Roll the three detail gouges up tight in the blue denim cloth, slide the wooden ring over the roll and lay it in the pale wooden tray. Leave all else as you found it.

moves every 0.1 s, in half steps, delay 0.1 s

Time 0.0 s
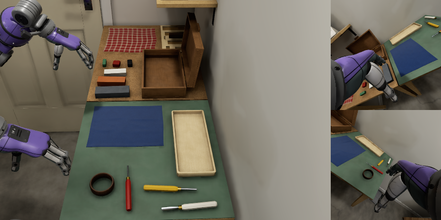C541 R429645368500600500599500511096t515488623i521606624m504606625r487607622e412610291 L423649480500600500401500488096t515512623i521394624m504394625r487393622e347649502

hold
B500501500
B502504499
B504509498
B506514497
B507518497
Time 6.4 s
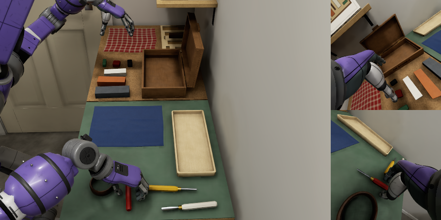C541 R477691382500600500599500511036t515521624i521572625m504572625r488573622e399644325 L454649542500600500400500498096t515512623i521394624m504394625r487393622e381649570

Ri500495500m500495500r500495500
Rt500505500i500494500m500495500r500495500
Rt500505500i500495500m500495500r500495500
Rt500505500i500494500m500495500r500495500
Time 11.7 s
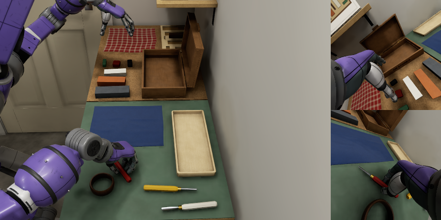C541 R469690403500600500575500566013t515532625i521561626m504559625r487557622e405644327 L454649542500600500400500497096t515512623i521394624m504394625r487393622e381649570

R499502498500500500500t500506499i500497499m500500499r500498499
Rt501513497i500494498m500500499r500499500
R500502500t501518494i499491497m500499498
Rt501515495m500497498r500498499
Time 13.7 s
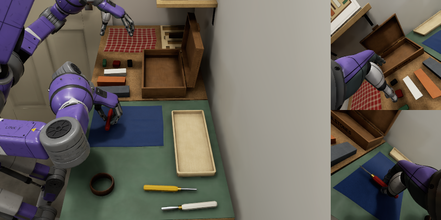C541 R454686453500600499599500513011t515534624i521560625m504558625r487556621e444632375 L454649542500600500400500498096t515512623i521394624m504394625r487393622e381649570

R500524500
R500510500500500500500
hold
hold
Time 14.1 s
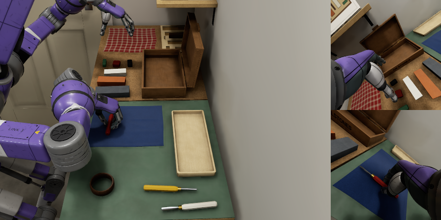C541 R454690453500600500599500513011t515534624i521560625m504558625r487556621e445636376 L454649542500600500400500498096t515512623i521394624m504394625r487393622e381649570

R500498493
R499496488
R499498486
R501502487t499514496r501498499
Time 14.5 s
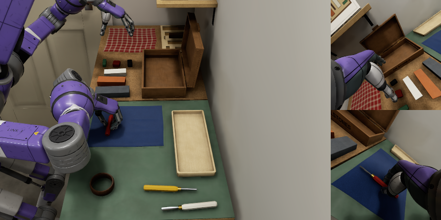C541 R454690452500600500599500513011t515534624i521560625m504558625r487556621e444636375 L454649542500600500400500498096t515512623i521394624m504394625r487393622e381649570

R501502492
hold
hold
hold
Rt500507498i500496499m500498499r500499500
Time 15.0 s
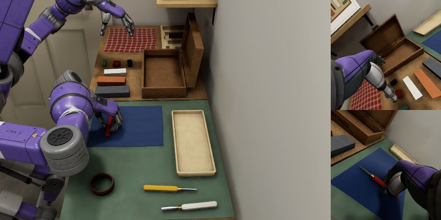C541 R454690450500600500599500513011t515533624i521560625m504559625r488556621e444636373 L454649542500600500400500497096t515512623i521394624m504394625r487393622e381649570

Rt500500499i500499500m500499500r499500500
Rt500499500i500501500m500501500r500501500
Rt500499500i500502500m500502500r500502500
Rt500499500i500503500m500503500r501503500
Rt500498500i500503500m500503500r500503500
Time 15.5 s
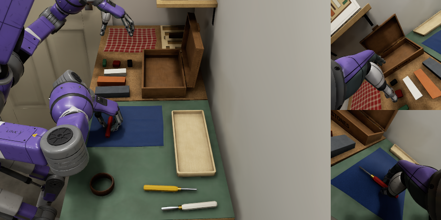C541 R454690450500600500599500513015t515531624i521562626m504560625r488558621e444636373 L454649542500600500400500497096t515512623i521394624m504394625r487393622e381649570

Rt500496500i500503500m500505500r500508500
Rt500497500
hold
hold
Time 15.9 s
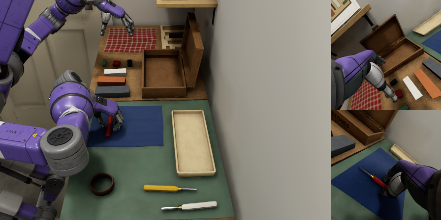C541 R454690450500600500599500513023t515528624i521565626m504565625r488566621e444636373 L454649542500600500400500498096t515512623i521394624m504394625r487393622e381649570

R500490500
R500468500e496472498
R506450491500508500500
R517442476500518500500
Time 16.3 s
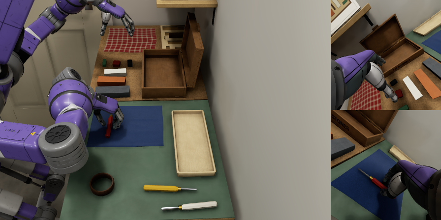C541 R454685450500600500599500512023t515528624i521565626m504565625r488566621e443634373 L454649542500600500400500498096t515512623i521394624m504394625r487393622e381649570

R533456457500532500500
R549478438500548500500
R558496426500558500500e487488475
R558502423500560500500e484476475
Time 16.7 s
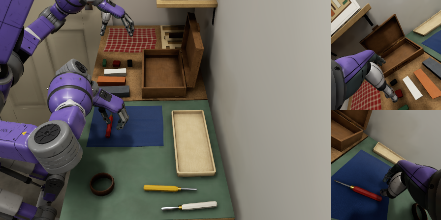C541 R462678440500600500599500485023t515528624i521565626m504565625r488566621e441629369 L454649542500600500400500498096t515512623i521394624m504394625r487393622e381649570

R560500422500560500500e483466483
R558500423498560501500e487474489
R560500422497560500500e491484491
R560502422499560498500e492482496
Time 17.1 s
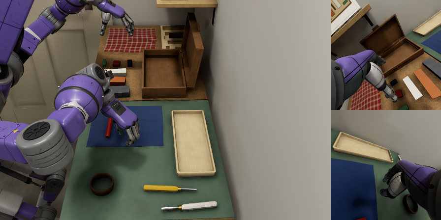C541 R474679423499600500583501444023t515528624i521565626m504565625r488566621e438624364 L454648542500600500400500497096t515512623i521394624m504394625r487393622e381649570

R558502423499558498500e496486501
R560500422499560498500e500494503
R560502422500560500500e501492509
R558502423500558500500e506496515
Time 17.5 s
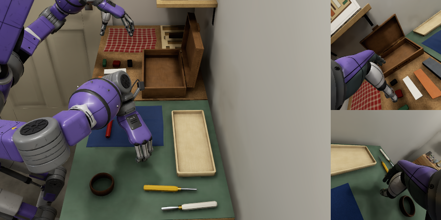C541 R487679407500600500552500414023t515528624i521565626m504565625r488566621e437621364 L454649542500600500400500497096t515512623i521394624m504394625r487393622e381649570

R558500423499558498500e510506517
R558502426499558498500e514506527
R551502434499552498500e513498532
R538500450499538498500
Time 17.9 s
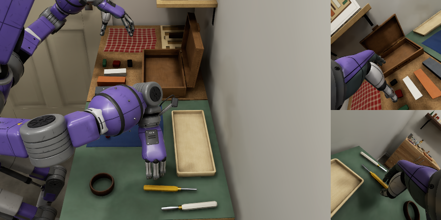C541 R499679391500600500512500401023t515528624i521565626m504565625r488566621e438622367 L454648542500600500400500497096t515512623i521394624m504394625r487393622e381649570

R524498468499524498500
R513500483500512500500
R505500494
hold
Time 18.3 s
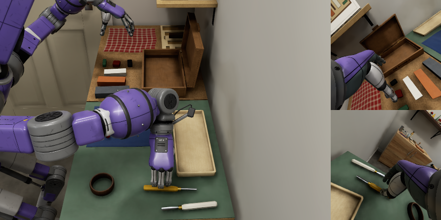C541 R503679385500600501496500400023t515528624i521565626m504565625r488566621e440622371 L454649542500600500400500498096t515512623i521394624m504394625r487393622e381649570

hold
R503516493500502500500t500495500i500505500m500505500r500505500
R506532488500504500500t500494500i500507500m500507500r500507500
R505544489t500494500
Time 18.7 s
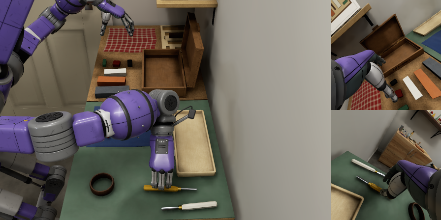C541 R503681384500600500495500400027t515526624i521568626m504568625r488568621e441623371 L454649542500600500400500497096t515512623i521394624m504394625r487393622e381649570

R502546496500502500500
R500538500
R500526500
R500512500
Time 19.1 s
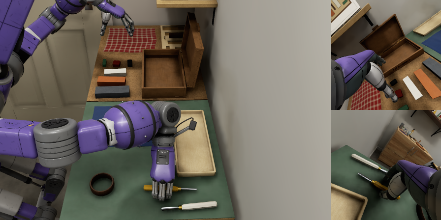C541 R504690383500600500494500400036t515521624i521572626m504572625r488573621e442628371 L454649542500600500400500497096t515512623i521394624m504394625r487393622e381649570

hold
hold
Rt500504500i500496500m500497500r500498500
Rt500506500i500494500m500495500r500496500
Rm500495500r500496500
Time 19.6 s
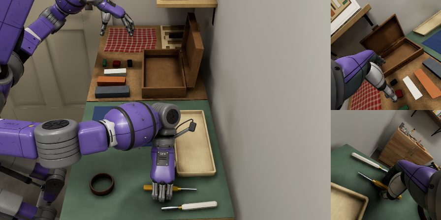C541 R504690383500600500494500400033t515523624i521571626m504571625r488572621e442628371 L454649542500600500400500498096t515512623i521394624m504394625r487393622e381649570

Rt500505500i500494500m500495500r500496500
Rt500504500i500494500m500495500r500496500
Rt500504500i500494500m500495500r500496500
Rt500504500i500493500m500495500r500496500
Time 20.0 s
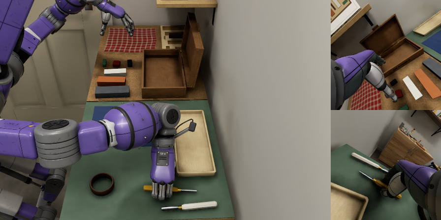C541 R504690383500600500494500400021t515529624i521564626m504565625r488567621e442628371 L454649542500600500400500498096t515512623i521394624m504394625r487393622e381649570

Rt500504500i500493500m500495500r500496500
Rt500504500i500493499m500495500r500496500
Rt500499500i500497499m500495500r500496500
Rm500497500r500496500
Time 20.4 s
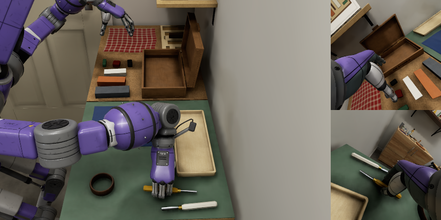C541 R504690383500600500494500400013t515531625i521559626m504559626r488562621e442628371 L454649542500600500400500498096t515512623i521394624m504394625r487393622e381649570

Rt501507498i500494498m500499499r500491500
Rt501514496i500492498m500499499
Rt502518495i499490497m500498498r500494500
R500498500r500498499
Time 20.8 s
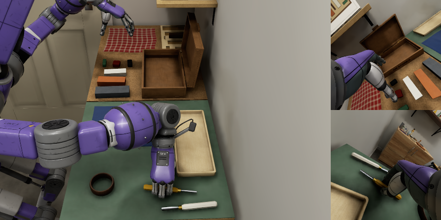C541 R504690383500600500494500400012t515531624i521557626m504558625r487555622e442628371 L454649542500600500400500497096t515512623i521394624m504394625r487393622e381649570

R500480500t501517495r500497499
R498458501500498500500
R494440512500492500500t500516495
R486438525500482500500
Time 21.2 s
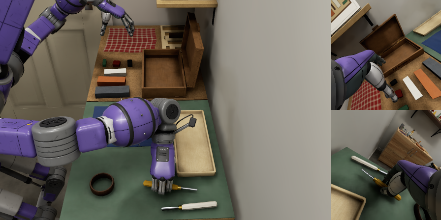C541 R504685384500600500495500400011t516532625i520558626m504558625r487555622e441626371 L454649542500600500400500498096t515512623i521394624m504394625r487393622e381649570

R472460547500466500500
R460486568500452500500r501496498
R453500578500444500500
R453502578500442500500e490480493
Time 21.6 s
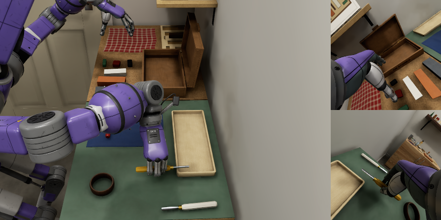C541 R497678395500600500523500403011t516532625i520558626m504558625r487555622e438620368 L454649542500600500400500498096t515512623i521394624m504394625r487393622e381649570

R455502577500442500500e492480499
R454502580501442502500e493482500
R453502581501442502500
R454502580501444502500
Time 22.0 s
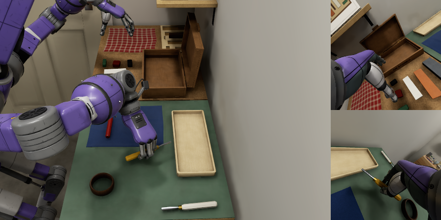C541 R487678412500600500561500421011t516532625i520558626m504557625r487555622e436616367 L454649542500600500400500498096t515512623i521394624m504394625r487393622e381649570

R454502580500444500500
R454502580500442500500
R453502578501442502500t499515495m500499500r501497499
R453502578501444502500
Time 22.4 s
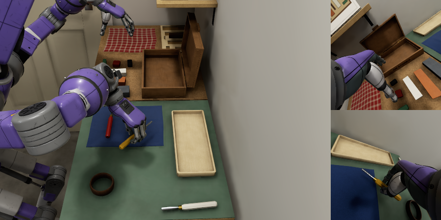C541 R478679429500600499588499452011t516532625i520558626m504558625r487555622e436614369 L454649542500600500400500498096t515512623i521394624m504394625r487393622e381649570

R453502581501442502500
R454504580501442502500e505496521
R456510576500444500500e508498524
R459516569502450499500e511508522
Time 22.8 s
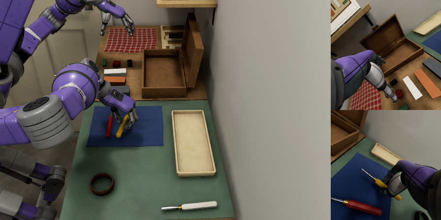C541 R468680446500600499600500492011t515532624i520558626m504558625r488555622e438614373 L454649542500600500400500498096t515512623i521394624m504394625r487393622e381649570

R473534544503468500500e513520515
R488548518501486502500e514528509
R500544503e511522505
R500532500
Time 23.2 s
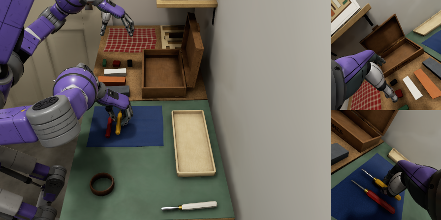C541 R463687453500600500599500512011t515532624i520558626m504558625r488555622e440617377 L454649542500600500400500497096t515512623i521394624m504394625r487393622e381649570

R500516500
hold
hold
Rt499512497i500492498 L505510479500502500500t500498501i500502501m500503500r500503500
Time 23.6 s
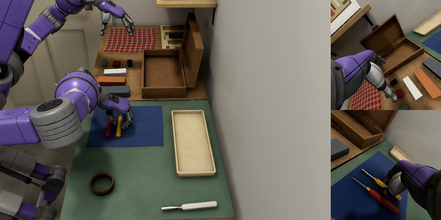C541 R463690454500600500599500512011t515532624i520558626m504558625r488555622e441619378 L454649542500600500400500498096t515512623i521394624m504394625r487393622e381649570

R502496499t499504499i500497499m500499500r500499500 L510522456498504501500t500492501i500508501m500508500r500509500
R502478499t500499500i500501500m500501500r500501500 L517534428497506500500t500489501i500511501m500512500r500512500
R502456496t500499500m500502500r500502500 L521540416497506500500t500488500i500513500m500512500r500512500
R513442481500510500500t500498500i500502500m500503500r500502500 L523544405497508500500t500488500i500511500m500512500r500512500e555522480
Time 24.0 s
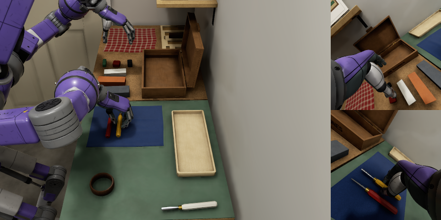C541 R464687453500600500599500512014t515530625i521559626m504558625r488556622e441618378 L457654531500600499400500501084t515503624i521404626m504403625r488403622e386652569

R530448459500522500500t500498500i500502500m500503500r500503500 L521544403497508500500t500487500i500512500m500512500r500512500e555518477
R548468436500534500500t500495500i500507500m500506500r500507500 L521544406497508500500t500486500i500512500m500512500r500512500
R560490419500542500500t500498499i500506499r500508499 L523546405496510501500t500487500i500512500m500512500r500512500
R564500412500546500500r500507499 L524544406496510501500t500489500i500512500m500512500r500512500
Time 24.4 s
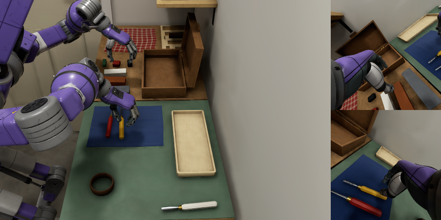C541 R471678443500600500600500494022t515527625i521563626m504563625r488561622e437614372 L461663511500600497400500506054t515487624i521419625m504418625r488418622e398658564

R565502409500548500500t500501500 L522542408497508500500t500491500i500505500m500507500r500505500
R564502412499548498500r500502500e491504477 L516534427497506500500t500498500i500505500m500505500r500505500
R564500412499548498500e492502481 L513526446t500498500m500503500r500503500
R563500413499548498500 L507514473500502500500t500499500m500501500
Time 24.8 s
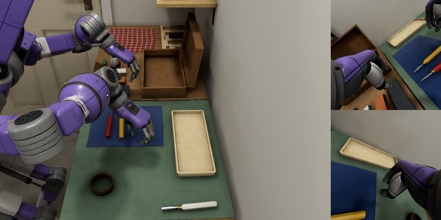C541 R486678422500600500590500456024t515527625i521566625m504566625r488566621e435616364 L465672493499600495401500512036t515479624i521428626m504428625r488428622e413666553

R563502413500548500500 L501504492500502500500t501489498i500507499m500504499
R564502412500548500500 Lt500499500i500501500m500501500
R564500412499548498500 Lt500492498i500505499m500503499
R564502412497548500500 L500500500t499504501i500497500m500499500
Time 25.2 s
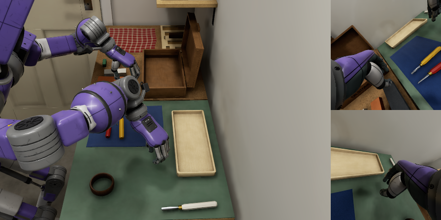C541 R498679406500600501572501431024t515527625i521566625m504566625r488566621e435618362 L466672492499600495401500513027t516474624i521432625m504430625r488429622e413667553

R566502410497548500500
R566500413499546498500
R566500410499548498500
R562502416499546498500
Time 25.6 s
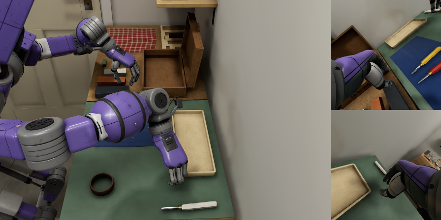C541 R511679387500600500544500410024t515527625i521566625m504566625r488566621e438622365 L466672492499600495401500513031t515476624i521430625m504430625r488429622e413667553

R559502421499542498500
R549502435499536498500
R538500453499526498500
R522500472499516498500
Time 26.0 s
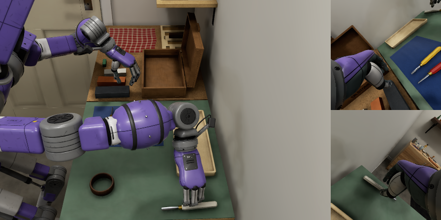C541 R522679371499600500516500401024t515527625i521566625m504566625r488566621e444628376 L466672492499600495401500513032t515476624i521430625m504430625r488429622e413667553

R512500489
R505500496
hold
R501500502500500500500
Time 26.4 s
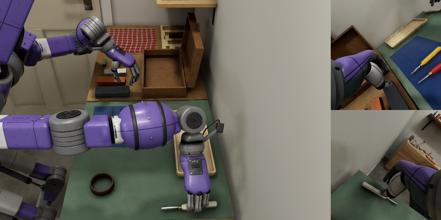C541 R524679368500600500512500401024t515527625i521566625m504566625r488566621e446632383 L466672492499600495401500513032t515476624i521430625m504430625r488429622e413667553

hold
hold
R499514508500502500500t500499500i500501500m500502500r500502500
R497530517500504500500t500494500i500506500m500507500r500507500
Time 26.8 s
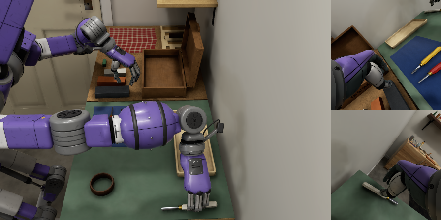C541 R524679368500600500511500401024t515527625i521566625m504566625r488566621e446632384 L466672492499600495401500513032t515476624i521430625m504430625r488429622e413667553

R499544516r500506500
R500546507
R500538500
R500526497
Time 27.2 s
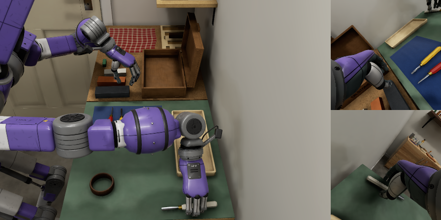C541 R524688371500600500510500400035t515522625i521572625m504572625r488572621e447636385 L466672492499600495401500513032t515476624i521430625m504430625r488429622e413667553

R500514500
hold
hold
R500500500t500507500i500495500m500495500r500495500
hold
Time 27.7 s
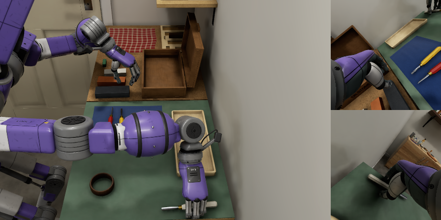C541 R524690371500600500510500400036t515522625i521572625m504572625r488573621e447637384 L466672492499600495401500513032t515476624i521430625m504430625r488429622e413667553

hold
Rt500506500i500495500m500495500r500495500
Rt500505500i500495500m500495500r500495500
Rt500505500m500495500r500495500
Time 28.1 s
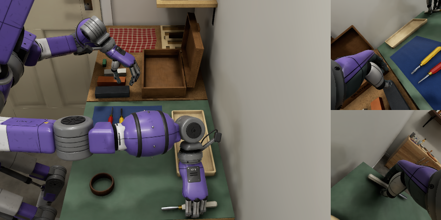C541 R524690371500600500510500400024t515528625i521567625m504567625r488567621e447637384 L466672492499600495401500513032t515476624i521430625m504430625r488429622e413667553

Rt500505500i500495500m500495500r500495500
Rt500505500i500495500m500495500r500495500
Rt500506500i500495500m500495500r500495500
Rt500503499i500499500m500499500r500495500
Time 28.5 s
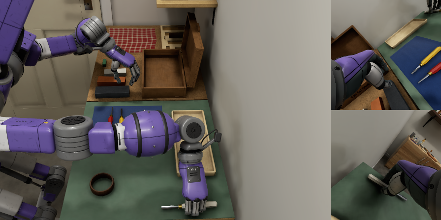C541 R524690371500600500510500400014t515532625i521561626m504561625r488561622e447637384 L466672492499600495401500513032t515476624i521430625m504430625r488429622e413667553

Rt500509497i500497499m501499499r500499500
Rt501514495i500494498m501498498r500498499
Rt501517494i500492497m501496498r500498499
Rt501515495i500491497m500496498
